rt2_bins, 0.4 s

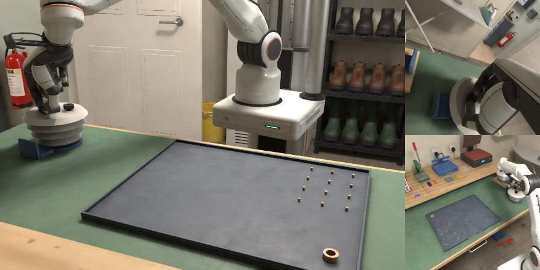R 668 -319 926, -2 1 -100, -35 -94 0, 8, tips 25 44 155, 25 85 157, 9 62 98, -14 58 89, -30 58 80. Base. Camera 1359 528 1263, -81 -46 -36, -50 87 0

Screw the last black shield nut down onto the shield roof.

0 128 128 128 128 128 128 226 122 122 129 132 134 129 128 128 128 128 128 128 128 128 128 128 128 128
